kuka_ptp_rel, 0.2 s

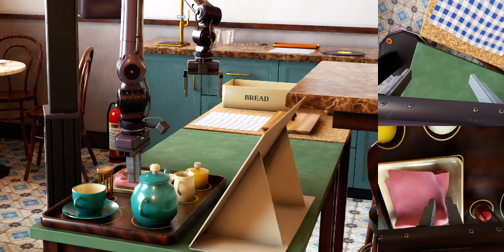R joints 38 98 -131 96 4 3 118, 43 -538 46, 3 5 -100, -55 -83 -6, 20. L joints 80 24 -112 99 -65 -13 57, 395 71 141, 0 0 -100, 96 -29 0, 110. Torso joints 901. Base. Camera -216 -2091 557, 24 94 -23, 97 -25 1

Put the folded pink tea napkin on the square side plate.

R: PTP_REL {A1 -4.48, A2 5.55, A3 6.01, A4 6.00, A5 -2.36, A6 -1.88, A7 -1.99}
R: GRIP(0.1)
L: PTP_REL {A1 0.36, A2 0.21, A3 0.23, A4 0.50, A5 -0.39, A6 0.18, A7 0.30}
SET_torso({t1 -3.5})
